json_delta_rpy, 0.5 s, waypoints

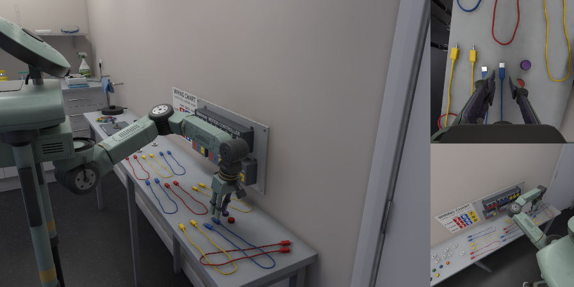R 658 -178 59, -7 25 -97, 96 27 0, 28. Base. Camera 212 -1123 678, 39 86 -34, 91 -41 1

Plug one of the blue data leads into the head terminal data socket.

{"arm": {"position": {"x": 0.1, "y": 1.0, "z": -42.9}, "rotation": {"roll": -0.1, "pitch": 0.0, "yaw": -0.1}}, "base": {"forward": -0.1, "left": 0.1, "turn_left": 0.0}}
